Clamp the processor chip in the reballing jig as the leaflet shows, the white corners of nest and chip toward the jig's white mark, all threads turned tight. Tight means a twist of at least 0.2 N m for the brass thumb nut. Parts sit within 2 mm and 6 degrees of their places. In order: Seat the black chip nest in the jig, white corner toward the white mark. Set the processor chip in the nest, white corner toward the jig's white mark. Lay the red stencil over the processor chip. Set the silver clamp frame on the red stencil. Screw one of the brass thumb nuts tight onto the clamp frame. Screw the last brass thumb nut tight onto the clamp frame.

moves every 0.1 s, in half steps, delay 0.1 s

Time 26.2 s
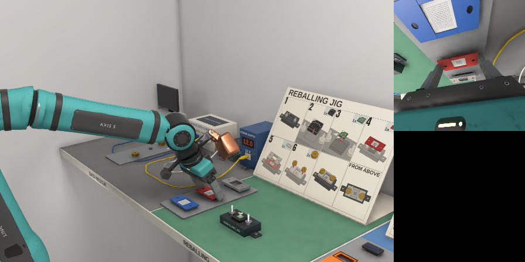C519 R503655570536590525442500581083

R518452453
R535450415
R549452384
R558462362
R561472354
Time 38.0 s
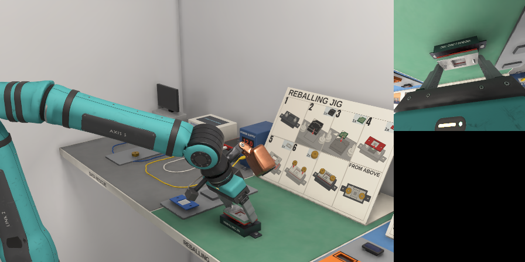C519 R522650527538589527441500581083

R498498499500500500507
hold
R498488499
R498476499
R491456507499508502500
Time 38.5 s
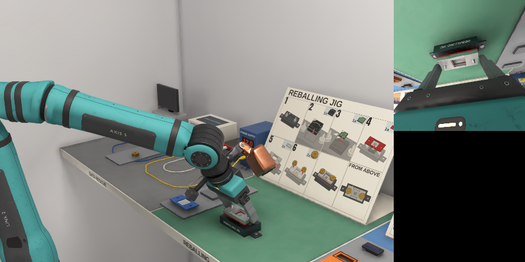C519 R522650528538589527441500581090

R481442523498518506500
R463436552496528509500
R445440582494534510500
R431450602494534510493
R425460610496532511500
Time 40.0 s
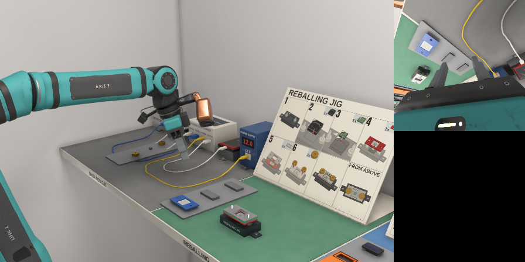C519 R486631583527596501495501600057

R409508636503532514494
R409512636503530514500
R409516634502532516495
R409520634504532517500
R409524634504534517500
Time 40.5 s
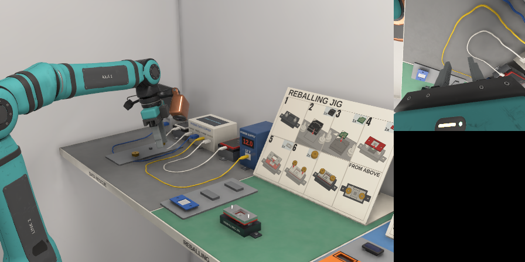C519 R465633614518598496520500598040

R409530634507534516500
R410536632507536516500
R416548624507536516500
R425558610509536514500
R444562583508532514500
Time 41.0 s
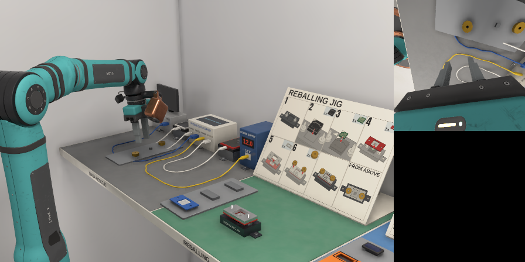C519 R446639643507600496545500589040

R465556553508526512500
R484542526505518508500
hold
hold
hold
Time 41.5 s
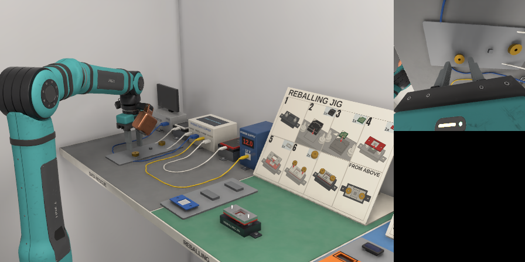C519 R438650655500600500561500580040

hold
hold
R501506498
R501516498
R501526498
R499530497
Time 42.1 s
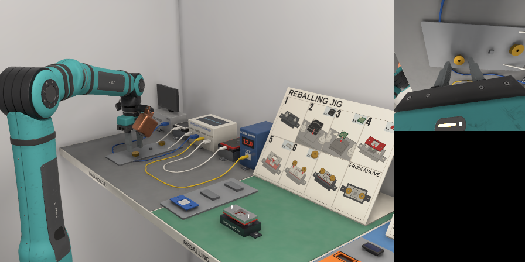C519 R438652655500600500561500580040

R499526497
R499518497
hold
R501502498
hold
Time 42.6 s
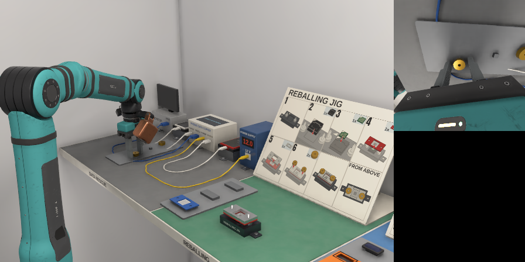C519 R438657655500600500561500580040

R501498498500500500481
R499498497
hold
hold
hold
R501498498500500500496
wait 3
R499486497
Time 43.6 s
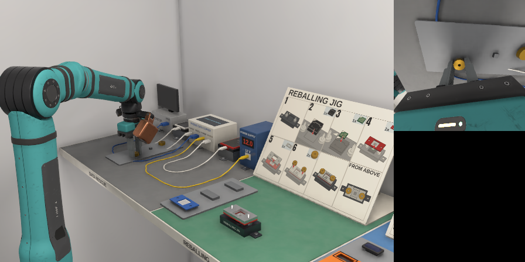C519 R438657655500600500561500580024

R499472497500498500500
R504454491500482500500
R512440481500464500500
R527430459500442500500
R539424438500428500500
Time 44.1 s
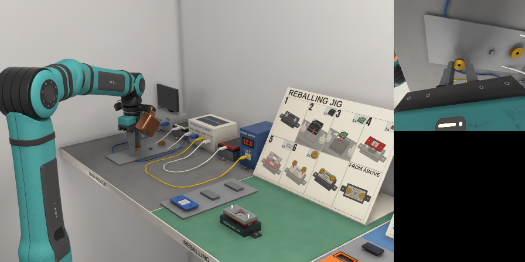C519 R439650653500600500550500587024

R553428413500420500500
R565436399501418498500
R574444387501418498500
R577452380501418498500
R581458373499418497500
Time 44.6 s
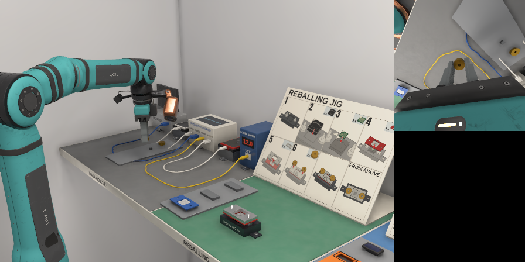C519 R452636634500600501493499600024

R584464367499418497500
R587468364499416497500
R588472362498418499500
R588476360499418497500
R590482361499418497500
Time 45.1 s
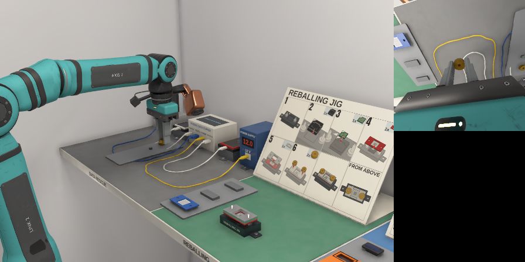C519 R470629605499600501436499577024

R589486359499418497500
R591490359498418499500
R591492359498420499500
R591496359499418497500
R590500361499418497500
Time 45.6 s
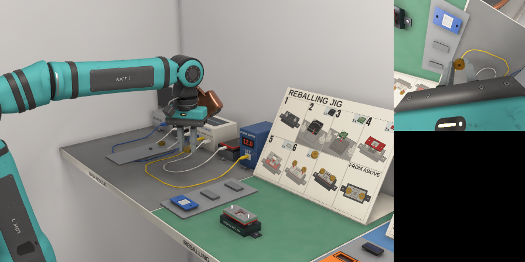C519 R489626576499600501403499526024

R588506360497418497500
R588510362496418499500
R586516366496418499500
R584522372498416499500
R580528377498416499500
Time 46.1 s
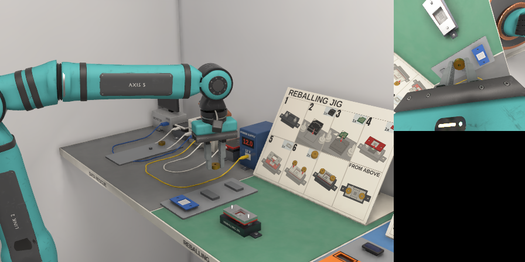C519 R508628547500600501406500465024

R573538384498416499500
R566546395498418499500
R555556412498422499500
R543560433498428499500
R527556457499444497500
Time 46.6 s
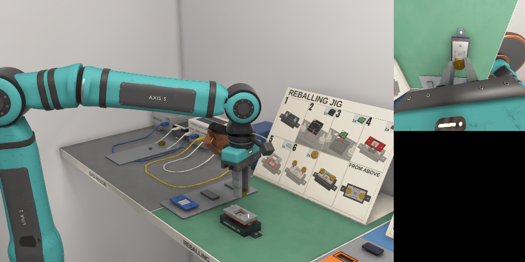C519 R523637524499600501444501417024

R513548477499458497500
R504528491
R499512497498490499500
hold
hold
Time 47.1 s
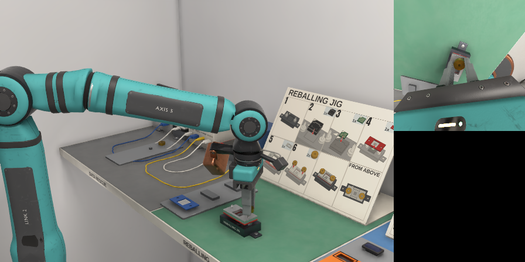C519 R526645520500600500465500406024

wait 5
R497498501
R496500500
R496504500
R496508499
R498510499
R498510499
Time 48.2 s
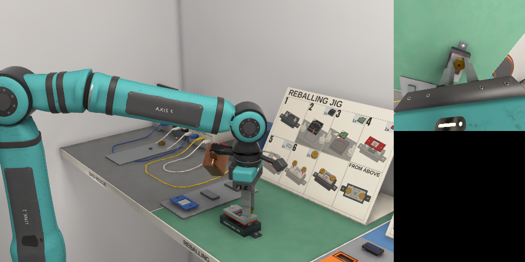C519 R525646520500600500465500406024

hold
hold
R498500499500506500500
R498500499500536500500
R498500499500574500500
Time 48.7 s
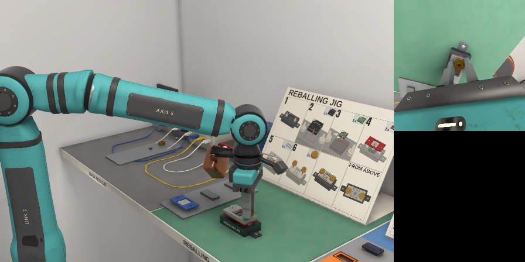C519 R526648520500600500465500406024

R498500499500608500500
R498500499500624500500
R498500499500632500500
R498500499501634498500
R498500499501634498500
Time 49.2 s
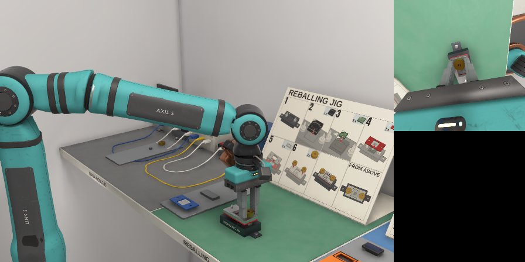C519 R525648520500600500411500454024

R498500499501634498500
R498500499501634498500
R498500499501634498500
R498500499500632500500
R498500499500632500500
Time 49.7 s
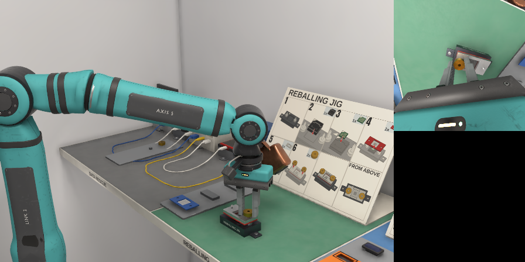C519 R525648520500600500413500549024

R498500499500634500500
R498500499501634498500
R498500499500634500500
R498500499500634500500
R498500499500634500500
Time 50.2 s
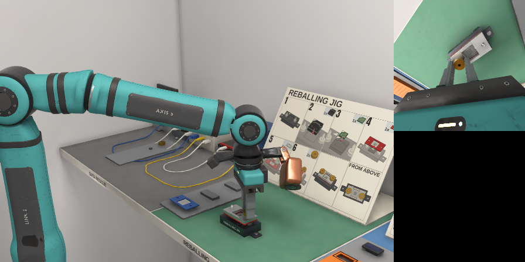C519 R525648520500600500494500600024

R498500499500634500500
R498500499500634500500
R498500499500634500500
R498500499500634500500
R498500499500634500500
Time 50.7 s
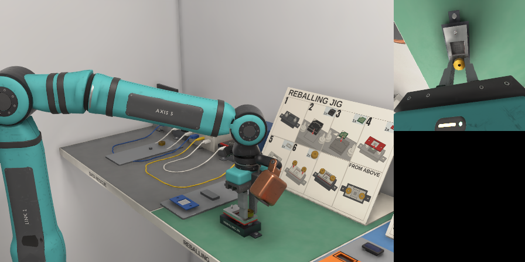C519 R525648520500600500580500560024

R498500499500634500500
R498500499500632500500
R498500499502632501500
R498500499502634501500
R498500499502634501500
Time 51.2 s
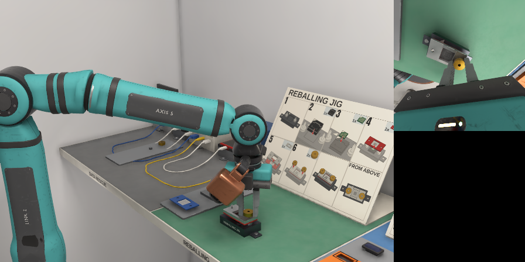C519 R525648520500600500597500475024

R498500499500632500500
R498500499500616500500
R498500499502594501510
R498500499502558501509
R498500499500528500500
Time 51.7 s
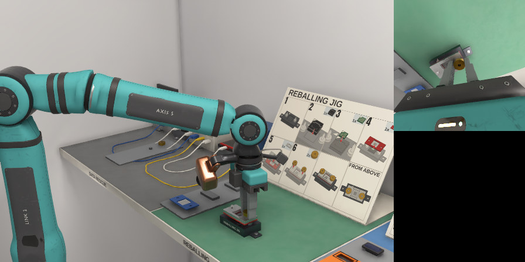C519 R526648520500600500531500405033

R496496499500508500500
R496496500500496500500
R496496499501464498500
R498498499501426498500
R498498499500392500500
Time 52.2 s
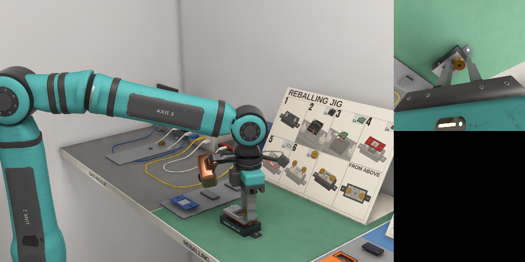C519 R525648520500600500523500403033

R498498499500376500500
R498498499498368499500
R498498499499366497500
R496496500498366499500
R496498500500368500500
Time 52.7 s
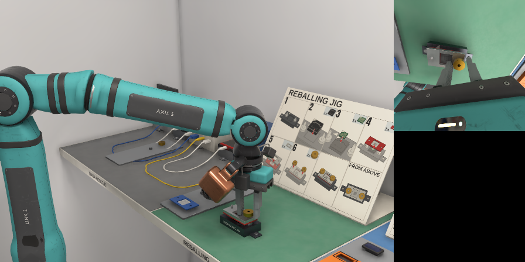C519 R526648520500600500590500457033

R496496499500368500500
R498498499500368500500
R498496499499368497500
R498498499499368497500
R498498499501368498500
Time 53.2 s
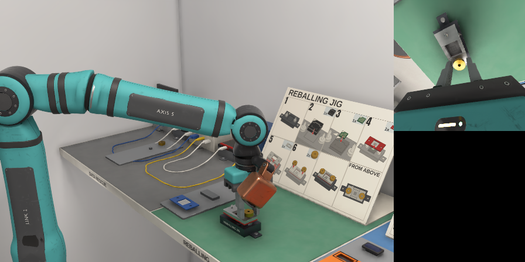C519 R526648520500600500585500552033

R498498499500368500500
R498498499500368500500
R496496499500368500500
R496496499501368498500
R496498499501368498500
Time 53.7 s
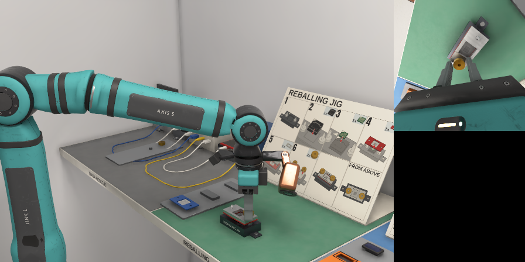C519 R526648520500600500503500600033

R498498499501368498500
R498498499500368500500
R498498499500368500500
R498498499500368500500
R497498501500368500500
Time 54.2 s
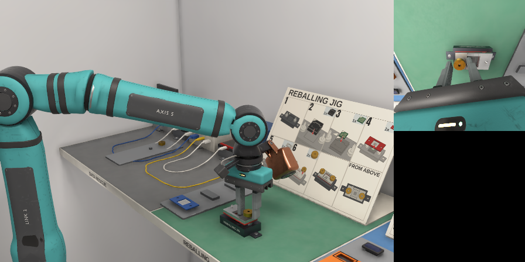C519 R526648520500600500418500557033

R497496501500368500500
R498496499500368500500
R496496499500370500500
R496498499500384500500
R496498499500406500500
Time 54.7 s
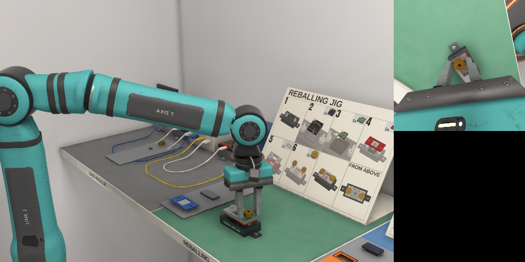C519 R526648520500600500404500471033

R498498499500442500500
hold
hold
R498498499500500500488
hold
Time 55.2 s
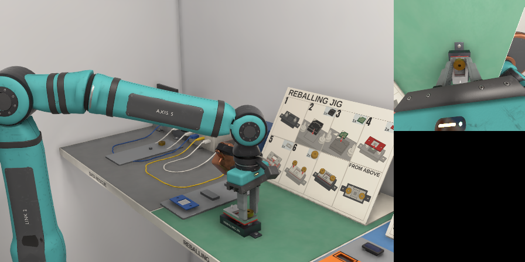C519 R526648520500600500432500426033

hold
hold
hold
R498498499500500500493
R498498499500500500504
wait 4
R498498499500538500500
R498498499500576500500
R498498499500612500500
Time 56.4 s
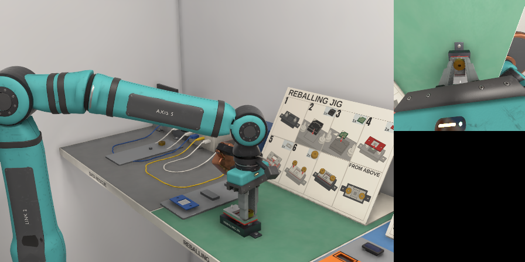C519 R526648520500600500430500429026

R498498499500624500500
R498498499500630500500
R498498499500632500500
R498498499500632500500
R498498499500632500500
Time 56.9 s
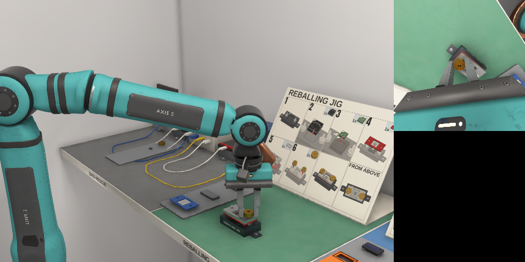C519 R525648520500600500401500512026

R498498499500632500500
R498498499501634498500
R498498499501634498500
R498498499500634500500
R498498499500632500500
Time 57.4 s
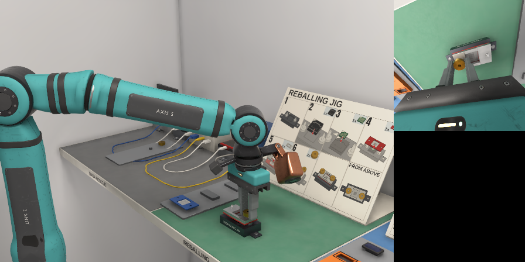C519 R525648520500600500456500590026

R498498499500632500500
R498498499500632500500
R498498499500632500500
R498498499500632500500
R498498499500632500500
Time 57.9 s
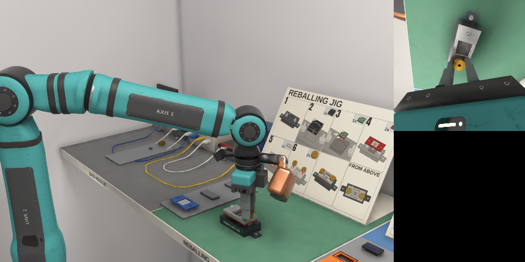C519 R525648520500600500551500586026

R498498499500632500500
R498498499500632500500
R498498499500634500500
R498498499500634500500
R498498499500632500500
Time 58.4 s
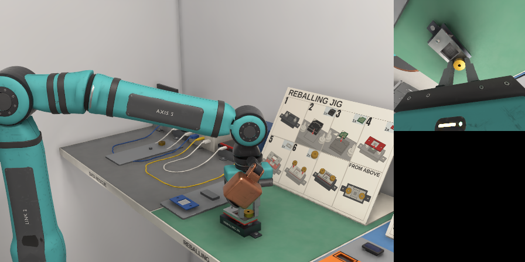C519 R525648520500600500600500504026

R498498499500632500500
R498498499500632500500
R498498499502630501500
R498498499502614501500
R498498499500594500510
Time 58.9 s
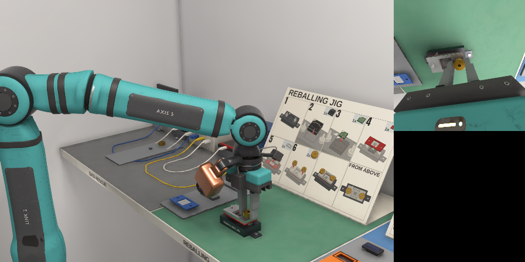C519 R525648520500600500558500418026

R498498499500558500507
hold
hold
R496496499501494498500
R496496499501462498500
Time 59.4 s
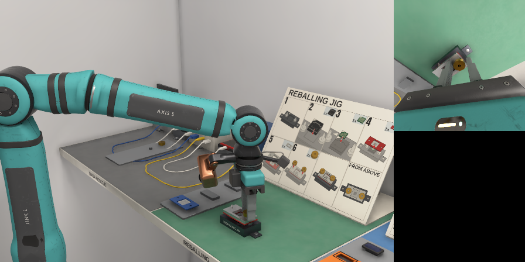C519 R526648520500600500518500402033

R496496500500426500500
R497498501500392500500
R498498499500376500500
R498498499500370500500
R498498499500368500500
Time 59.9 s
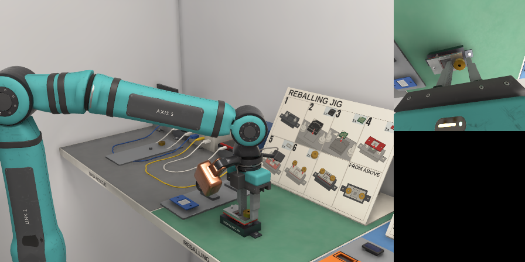C519 R526648520500600500566500425033

R498498499498368499500
R498498499499368497500
R496496499501368498500
R496496500500368500500
R498498499500368500500
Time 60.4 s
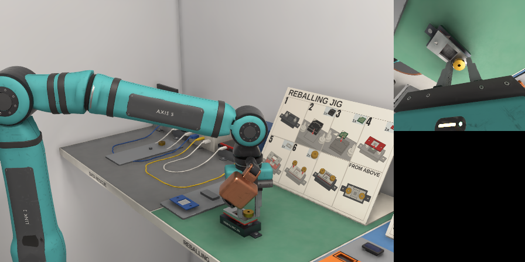C519 R526648520500600500599500515033

R498498499498368499500
R498498499501368498500
R496496499501368498500
R498498499501368498500
R498498499501368498500
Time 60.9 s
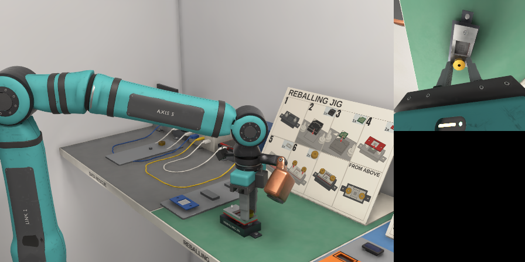C519 R526648520500600500551500586033

R498498499500368500500
R496498499500366500500
R496496499500366500500
R498496499501368498500
R498496499501368498500
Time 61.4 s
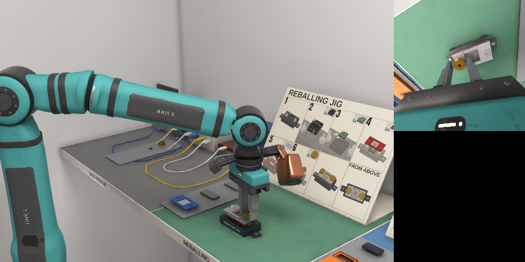C519 R525648520500600500446500584033

R498498499501368498500
R496498499500368500500
R497498501500368500500
R498498499500368500500
R498498499500370500500
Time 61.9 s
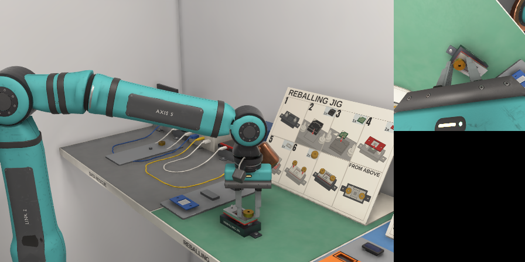C519 R525648520500600500400500501033

R496498499500386500500
R498498499500408500500
R498498499500442500500
hold
hold
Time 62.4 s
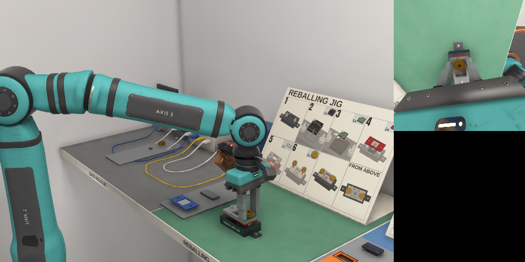C519 R526648520500600500429501429033

R496496500500500500489
hold
hold
R497496501500500500494
R497496501500500500494
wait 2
R497496501500538500500
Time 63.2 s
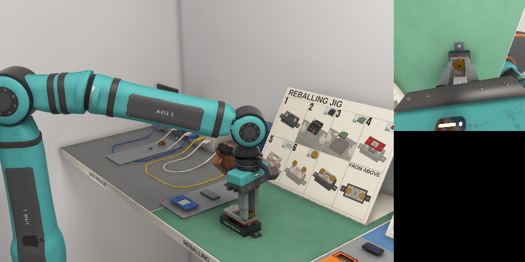C519 R526648520500600500432500427026

R497496501500576500500
R498496499500612500500
R498496499500626500500
R498498499501632498500
R498498499501632498500
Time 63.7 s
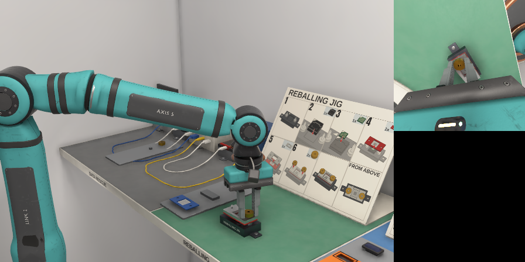C519 R525648520500600500402500483024

R498498499501632498500
R498498499501632498500
R498498499501632498500
R498498499500632500500
R498498499500632500500
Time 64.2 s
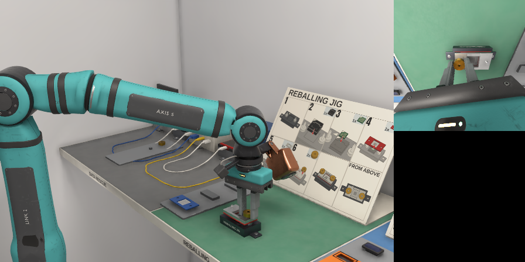C519 R525648520500600500425500566024

R498498499500632500500
R498498499500634500500
R498498499500634500500
R498498499500632500500
R498498499500632500500
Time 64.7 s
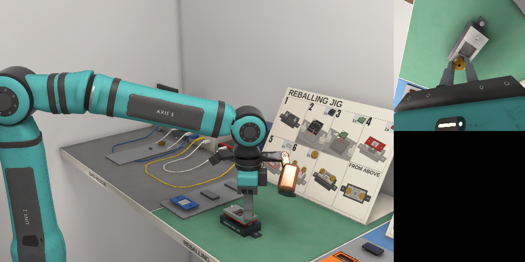C519 R526648520500600500524500597024

R498498499500632500500
R498498499500632500500
R498498499500632500500
R498498499500632500500
R498498499500632500500
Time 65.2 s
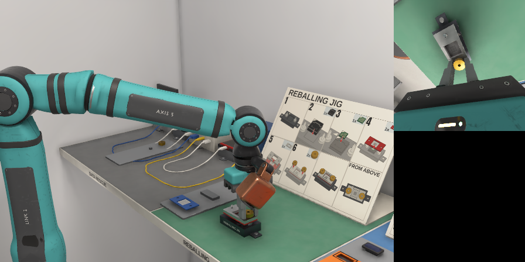C519 R525648520500600500594500533024

R498498499500632500500
R498498499500632500500
R498498499500634500500
R498498499500634500500
R498498499500630500500
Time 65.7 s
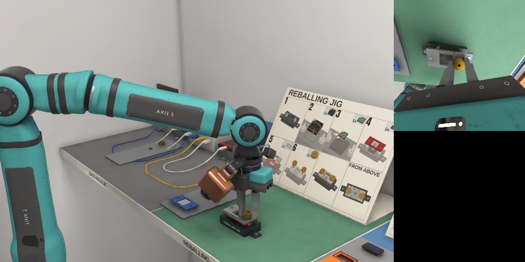C519 R525648520500600500579500438024

R498498499500614500500
R498498499500592500510
R498498499500558500509
hold
R497496501501508498500
